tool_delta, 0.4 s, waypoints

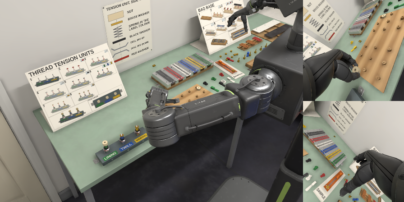R 419 642 1304, 0 100 0, -72 0 69, 81, tips 13 -10 103, 18 89 104, 3 90 105, -11 90 102, -24 88 86. L -9 842 895, 0 100 0, 20 0 -98, 13, tips 12 -26 105, 20 -53 105, 5 -52 105, -9 -36 47, -18 -35 42. Base. Camera 933, -3 65 76, 100 4 0

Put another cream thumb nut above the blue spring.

R500500500500500500500 L399546484500500441487t501490498i499505499m500505498r500500500l500500500 B500500500
